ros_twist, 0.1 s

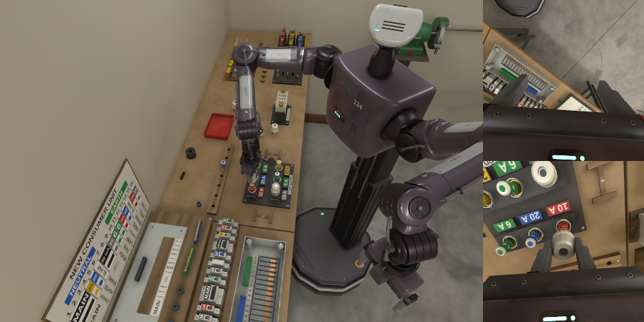R 427 -158 137, 0 0 -100, 74 67 0, 33. L 403 481 471, 0 0 -100, 0 100 0, 110. Base. Camera 771 594 1249, -24 -59 -77, -90 43 -5

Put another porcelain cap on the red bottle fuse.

right_twist: {linear: {x: 0.004, y: 0.002, z: -0.028}, angular: {x: 0.00, y: 0.00, z: 0.00}}
right_gripper: {position: 0.000}
left_twist: {linear: {x: 0.002, y: 0.006, z: -0.003}, angular: {x: 0.00, y: 0.00, z: 0.00}}
left_gripper: {position: 0.110}
cmd_vel: {linear: {x: 0.000, y: 0.000}, angular: {z: 0.00}}
